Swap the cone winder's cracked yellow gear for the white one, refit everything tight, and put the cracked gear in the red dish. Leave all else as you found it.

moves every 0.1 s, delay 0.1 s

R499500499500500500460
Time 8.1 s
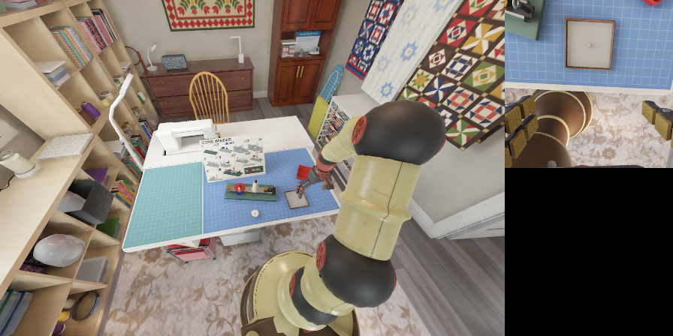C550 R582691364500600500597500526132e560545298

R497497500500500500460
R493493502500500500460
R482490506
R470490512500501500500
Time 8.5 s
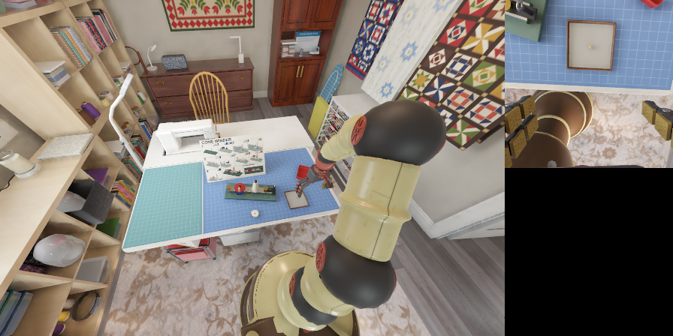C550 R581689365500600500597500526131e559544297

R459493517500501500460
R452497521500501500460
R449501522500501500460
R449502522500501501460
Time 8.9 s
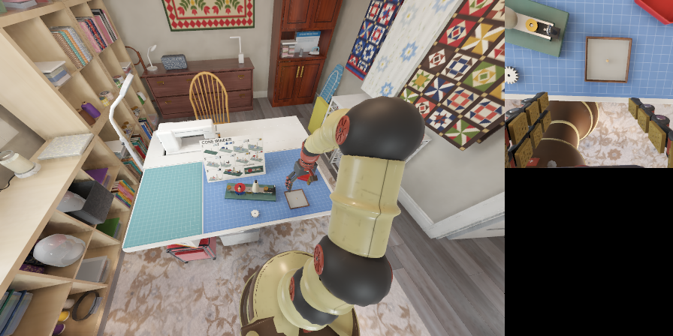C550 R564686373501600500597499524100e553544299

R449504522501501501460
R450505522501502501460
R449507522501502501460
R450508522501501501464
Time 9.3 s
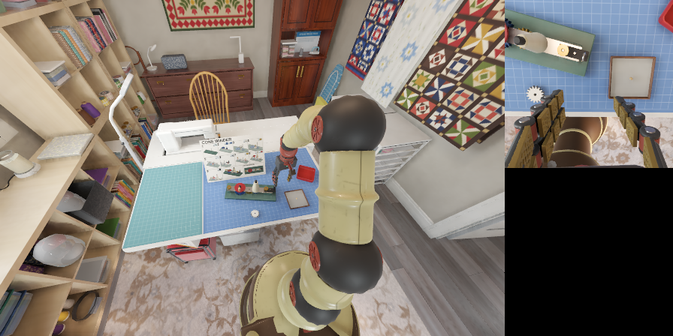C550 R544687383501600500598499522064e545547306

R450510522500501501500
R451511522
R453514521501501501500
R457517519501501501500
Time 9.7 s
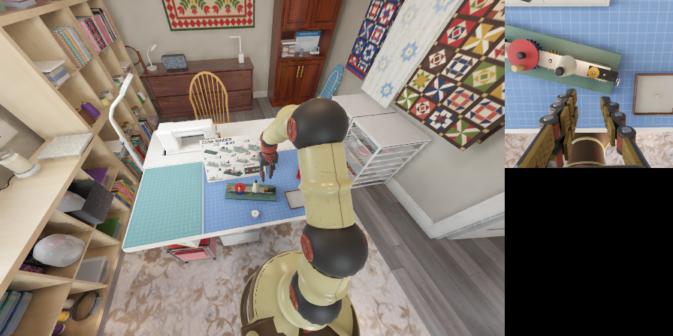C550 R523691392501600499598499521032e536552314

R467517514
R480517509
R491512504
hold
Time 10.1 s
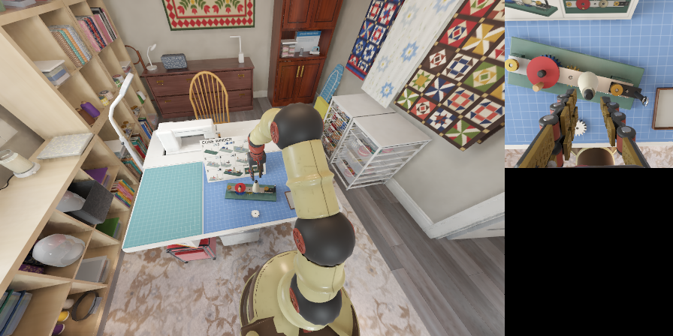C551 R512698398501600499598499520032e530559321

R501501500
hold
hold
hold
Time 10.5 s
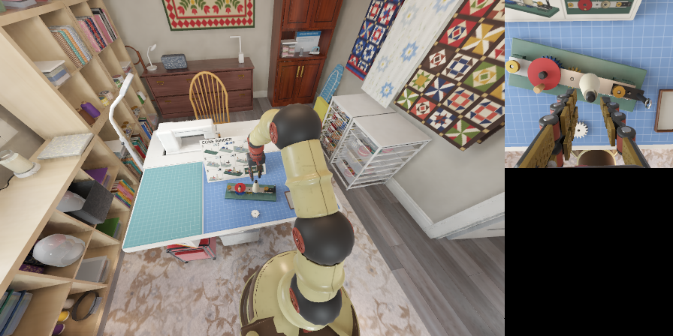C550 R511698398500600500598500520032e529560322

hold
R502501499
hold
R502501498
hold
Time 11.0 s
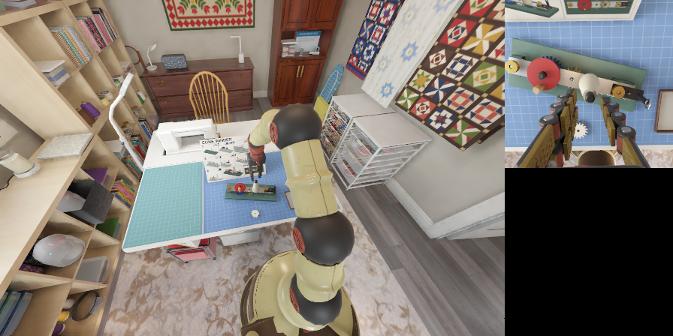C550 R511699398500600500598500520032e529560322

hold
R502506499500503500500
R502512498500505500500
R503519497500506500500
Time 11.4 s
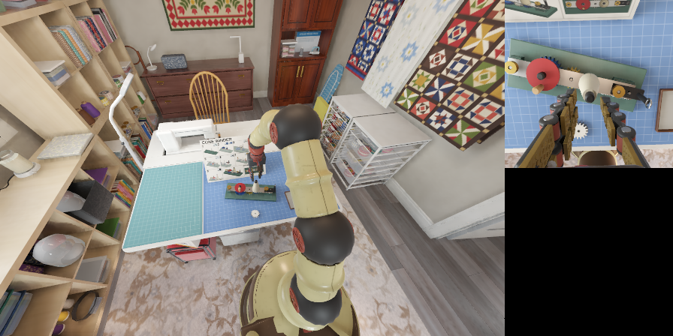C550 R512700398500600500599500517032e529560323

R502521498500505500500
R502518498
R501512499
hold
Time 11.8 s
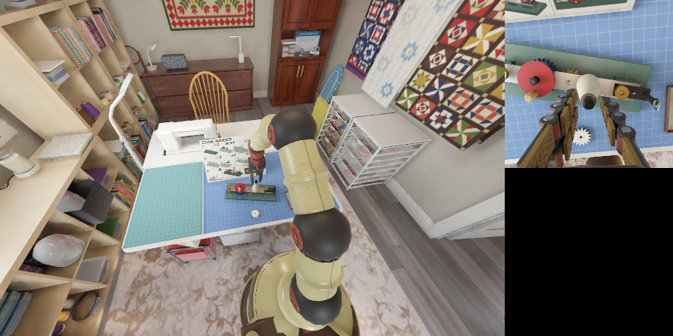C551 R512707397501600499599500512032e528564326

hold
hold
R501501499
R501501499501500501475
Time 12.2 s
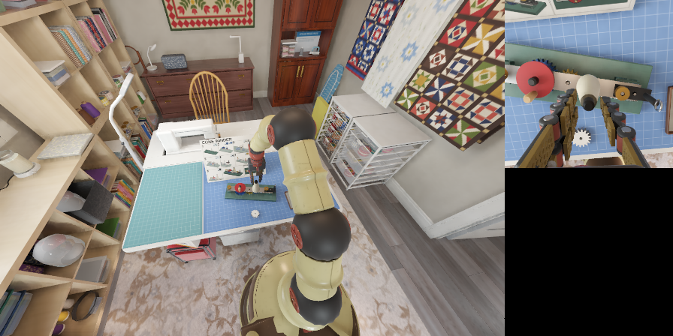C550 R512708397501600500599500512032e528564326

hold
R501501499500500500500
hold
hold
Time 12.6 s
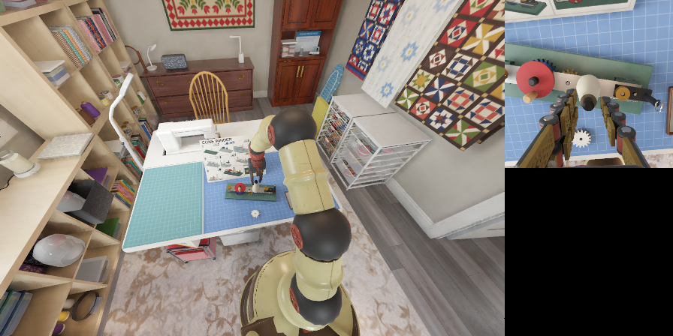C550 R512708397500600500599500512031e528564326

R501500499
hold
hold
hold
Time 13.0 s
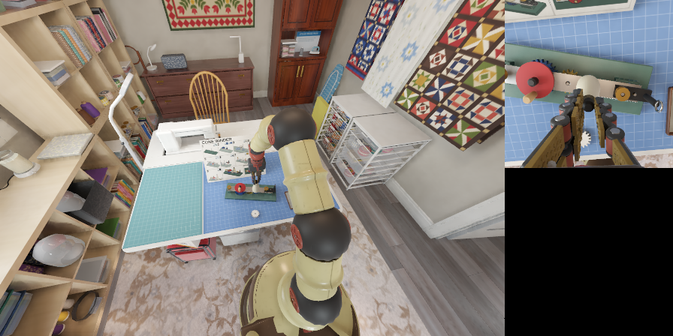C551 R512708397500600500599500512014e528564326

hold
hold
R501497499
R501494499
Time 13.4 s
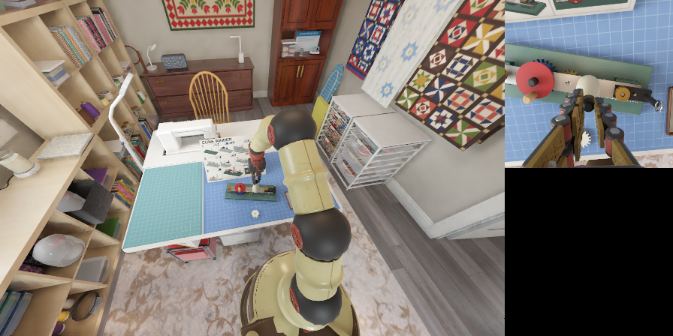C551 R512708397500600500599500512013e528564326

R501489499
R501488498
R500484496
R500482491500499500500
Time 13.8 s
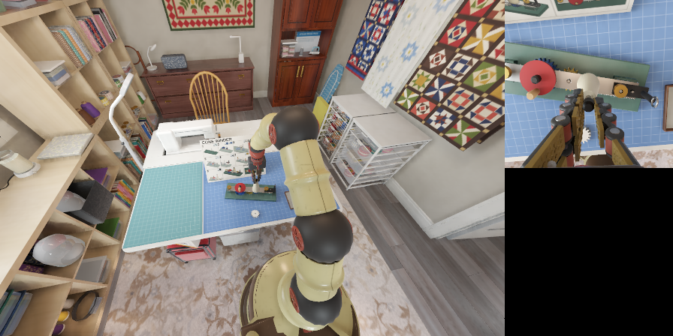C550 R512704397500600500599500512013e529562324

R500492483500498500500
R500509474500498500500
R499528469500498500500
R498539469500497501500
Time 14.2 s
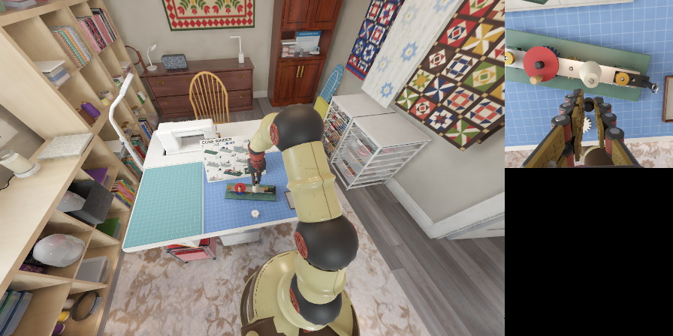C550 R511703389500600500599500514013e529558320

R499546471500497501500
R499548474500497501500
R500549478
R500547482500499500500
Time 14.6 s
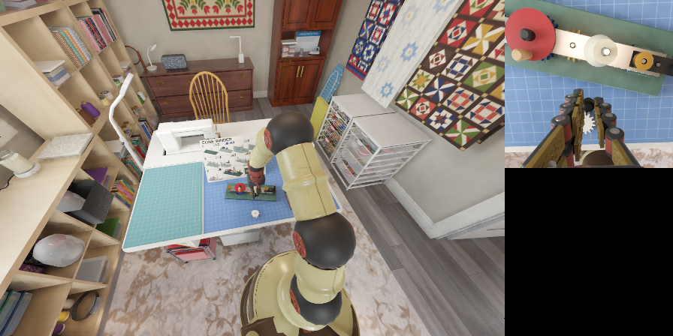C550 R510722378500600500598500518013e526564323

R500540488
R500531493
R501521497501499501500
R501515498
